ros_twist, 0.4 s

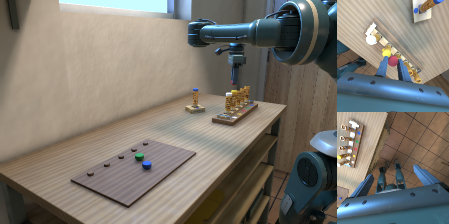R 399 -121 377, 0 0 -100, 0 -100 0, 110. L 487 228 175, 0 0 -100, 99 -14 0, 26. Base. Camera -690 648 392, 95 -9 -29, -10 -100 0

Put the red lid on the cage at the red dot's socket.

right_twist: {linear: {x: 0.000, y: 0.000, z: 0.000}, angular: {x: 0.00, y: 0.00, z: 0.00}}
right_gripper: {position: 0.110}
left_twist: {linear: {x: 0.052, y: -0.077, z: -0.057}, angular: {x: 0.00, y: -0.01, z: -0.09}}
left_gripper: {position: 0.024}
cmd_vel: {linear: {x: 0.000, y: 0.000}, angular: {z: 0.000}}
